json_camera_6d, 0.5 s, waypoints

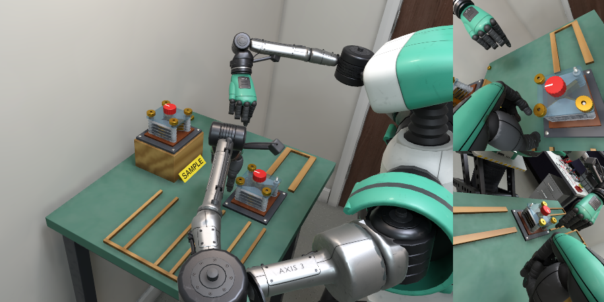R 54 -84 1195, -9 82 57, 15 57 -81, 0, tips 21 44 80, 18 48 125, 6 44 74, -10 40 66, -23 39 60. L 12 73 1002, -7 82 57, -8 56 -82, 17, tips 13 -25 125, 15 -69 125, 6 -44 75, -10 -40 66, -22 -39 59. Base. Camera 709, 8 -82 -57
{"right": {"position": [0.054, -0.084, 1.195], "rotation": [0.985, -0.011, 0.171, 0.147, 0.574, -0.806], "gripper": 0.000, "thumb": [0.021, 0.044, 0.080], "index": [0.018, 0.048, 0.125], "middle": [0.006, 0.044, 0.074], "ring": [-0.010, 0.040, 0.066], "little": [-0.023, 0.039, 0.060]}, "left": {"position": [0.012, 0.073, 1.002], "rotation": [0.994, 0.107, -0.029, -0.085, 0.564, -0.822], "gripper": 0.017, "thumb": [0.013, -0.025, 0.125], "index": [0.015, -0.069, 0.125], "middle": [0.006, -0.044, 0.075], "ring": [-0.010, -0.040, 0.066], "little": [-0.022, -0.039, 0.059]}, "base": [0.000, 0.000, 0.000]}

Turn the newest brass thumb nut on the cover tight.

{"right": {"position": [0.055, -0.085, 1.193], "rotation": [0.985, -0.010, 0.172, 0.147, 0.575, -0.805], "gripper": 0.000, "thumb": [0.021, 0.044, 0.080], "index": [0.017, 0.048, 0.125], "middle": [0.006, 0.044, 0.074], "ring": [-0.010, 0.040, 0.066], "little": [-0.022, 0.039, 0.061]}, "left": {"position": [0.056, 0.066, 1.016], "rotation": [0.994, 0.108, -0.030, -0.086, 0.564, -0.821], "gripper": 0.017, "thumb": [0.015, -0.025, 0.125], "index": [0.015, -0.068, 0.125], "middle": [0.006, -0.044, 0.075], "ring": [-0.010, -0.041, 0.066], "little": [-0.021, -0.039, 0.059]}, "base": [0.000, 0.000, 0.000]}
